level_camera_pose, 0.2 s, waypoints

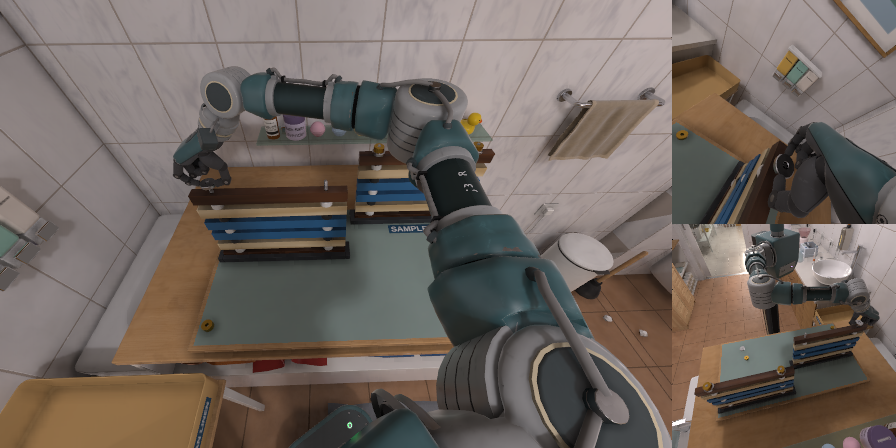R -283 379 431, 0 100 1, -100 0 -3, 18, tips 18 24 107, 17 68 108, 6 45 65, -10 42 57, -22 41 52. Base. Head -32 50. Camera 1517, 0 76 65, 100 0 0
R429595358500600501400500497018t500500500i500500500m500500500r500500500l500500500 B500500500 E500500

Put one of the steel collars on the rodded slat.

R429598358500600501400500497002t500504499i500496499l501500501 B500499500 E502500
